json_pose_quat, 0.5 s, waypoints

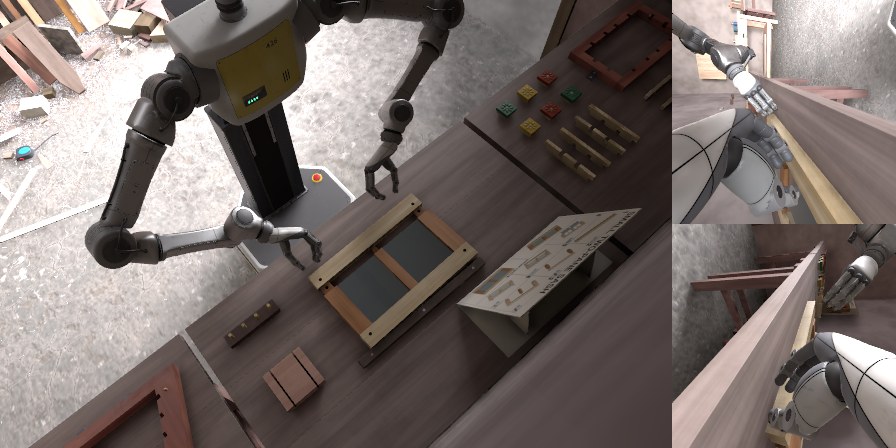R 455 -170 21, 76 -6 -64, 8 100 0, 29, tips 15 28 134, 25 73 135, 6 74 135, -11 74 131. L 453 140 73, 73 -17 -66, 24 97 1, 30, tips 15 -27 134, 25 -74 135, 6 -74 135, -11 -74 131. Base. Camera 1029 -380 1388, -40 23 -89, 62 78 -8
{"right": {"position": [0.455, -0.170, 0.021], "rotation": [0.422, 0.037, 0.906, -0.018], "gripper": 0.029, "thumb": [0.015, 0.028, 0.134], "index": [0.025, 0.073, 0.135], "middle": [0.006, 0.074, 0.135], "ring": [-0.011, 0.074, 0.131]}, "left": {"position": [0.453, 0.140, 0.073], "rotation": [0.411, 0.113, 0.904, -0.045], "gripper": 0.030, "thumb": [0.015, -0.027, 0.134], "index": [0.025, -0.074, 0.135], "middle": [0.006, -0.074, 0.135], "ring": [-0.011, -0.074, 0.131]}, "base": [0.000, 0.000, 0.000]}

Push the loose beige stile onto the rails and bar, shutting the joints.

{"right": {"gripper": 0.028, "thumb": [0.014, 0.028, 0.134]}, "left": {"position": [0.444, 0.176, 0.055], "rotation": [0.421, -0.032, 0.907, 0.016], "thumb": [0.014, -0.026, 0.134], "index": [0.025, -0.074, 0.136], "middle": [0.006, -0.073, 0.135], "ring": [-0.011, -0.075, 0.131]}, "base": [0.001, 0.000, 0.000]}
